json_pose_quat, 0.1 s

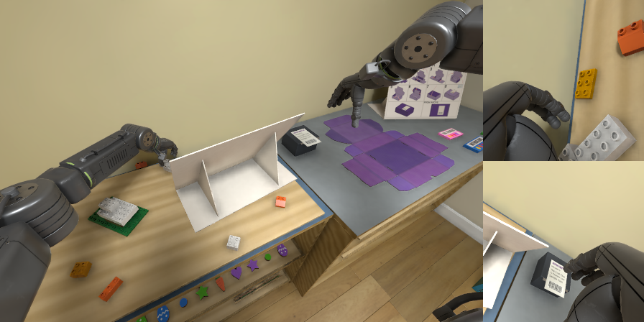R 503 -350 334, 0 0 -100, 100 0 0, 81, tips 13 -10 103, 18 89 104, 3 90 105, -11 90 102, -24 88 86. L 734 151 69, 12 17 -98, -82 57 0, 52, tips 12 -8 104, 20 -72 105, 5 -73 105, -9 -34 55, -18 -32 50. Base. Head -12 43. Camera 135 -18 567, 72 -15 -68, -20 -98 0
{"right": {"position": [0.503, -0.350, 0.334], "rotation": [0.001, 0.707, 0.707, 0.001], "gripper": 0.081, "thumb": [0.013, -0.010, 0.103], "index": [0.018, 0.089, 0.104], "middle": [0.003, 0.090, 0.105], "ring": [-0.011, 0.090, 0.102], "little": [-0.024, 0.088, 0.086]}, "left": {"position": [0.734, 0.151, 0.069], "rotation": [0.092, -0.461, 0.881, 0.049], "gripper": 0.052, "thumb": [0.012, -0.008, 0.104], "index": [0.020, -0.072, 0.105], "middle": [0.005, -0.073, 0.105], "ring": [-0.009, -0.034, 0.055], "little": [-0.018, -0.032, 0.050]}, "base": [0.000, 0.000, 0.000], "head": [-0.204, 0.743]}

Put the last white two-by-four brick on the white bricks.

{"left": {"position": [0.733, 0.152, 0.046], "rotation": [0.092, -0.462, 0.880, 0.049], "gripper": 0.043, "thumb": [0.012, -0.012, 0.104], "index": [0.020, -0.067, 0.105], "middle": [0.005, -0.068, 0.105], "little": [-0.018, -0.033, 0.049]}}
